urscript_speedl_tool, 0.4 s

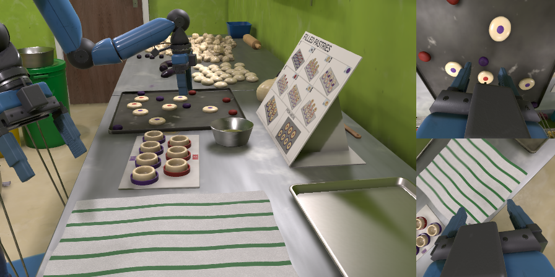R -253 285 635, 48 82 -30, -53 0 -85, 94. L -81 383 1425, 8 100 -2, -18 0 -98, 63. Base. Camera 456, -1 37 93, 100 1 0

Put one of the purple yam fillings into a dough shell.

speedl(in_tool([0.000, 0.000, 0.000, 0.00, 0.00, 0.00]), a=5) # right
rq_move(0) # right
speedl(in_tool([-0.001, -0.012, 0.016, -0.01, -0.01, 0.00]), a=5) # left
rq_move(84) # left
set_base([0.000, 0.000, 0.000])
